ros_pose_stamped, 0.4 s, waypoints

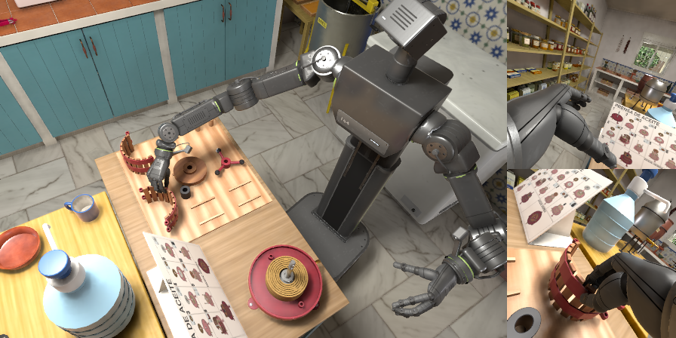R 643 -384 899, 13 21 -97, 89 41 21, 5, tips 13 29 104, 20 47 105, 5 46 105, -8 33 55, -18 33 49. L 486 344 1217, 49 -73 -49, -86 -49 -12, 81, tips 13 10 103, 18 -89 104, 3 -89 105, -11 -90 102, -24 -88 86. Base. Camera 913 269 1960, -44 -39 -81, -73 68 6
right_pose: {position: {x: 0.6429, y: -0.3836, z: 0.8992}, orientation: {x: -0.527, y: -0.841, z: -0.125, w: 0.003}}
right_gripper: {position: 0.0051}
right_thumb: {thumb_x: 0.0129, thumb_y: 0.0288, thumb_z: 0.1043}
right_index: {index_x: 0.0197, index_y: 0.0469, index_z: 0.1053}
right_middle: {middle_x: 0.0054, middle_y: 0.0461, middle_z: 0.1053}
right_ring: {ring_x: -0.0081, ring_y: 0.0334, ring_z: 0.0550}
right_little: {little_x: -0.0180, little_y: 0.0327, little_z: 0.0493}
left_pose: {position: {x: 0.4858, y: 0.3444, z: 1.2169}, orientation: {x: 0.730, y: -0.458, z: 0.463, w: 0.208}}
left_gripper: {position: 0.0806}
left_thumb: {thumb_x: 0.0126, thumb_y: 0.0103, thumb_z: 0.1033}
left_index: {index_x: 0.0177, index_y: -0.0890, index_z: 0.1043}
left_middle: {middle_x: 0.0033, middle_y: -0.0895, middle_z: 0.1053}
left_ring: {ring_x: -0.0106, ring_y: -0.0901, ring_z: 0.1021}
left_little: {little_x: -0.0236, little_y: -0.0879, little_z: 0.0857}
base: {forward: 0.0000, left: 0.0000, turn_left: 0.000}

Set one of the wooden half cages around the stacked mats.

right_pose: {position: {x: 0.6434, y: -0.3835, z: 0.9076}, orientation: {x: -0.527, y: -0.840, z: -0.125, w: 0.003}}
right_gripper: {position: 0.0000}
right_thumb: {thumb_x: 0.0189, thumb_y: 0.0690, thumb_z: 0.0785}
right_index: {index_x: 0.0150, index_y: 0.0259, index_z: 0.0940}
right_middle: {middle_x: 0.0034, middle_y: 0.0255, middle_z: 0.0922}
right_ring: {ring_x: -0.0081, ring_y: 0.0334, ring_z: 0.0516}
right_little: {little_x: -0.0170, little_y: 0.0337, little_z: 0.0465}
base: {forward: -0.0001, left: -0.0001, turn_left: 0.000}
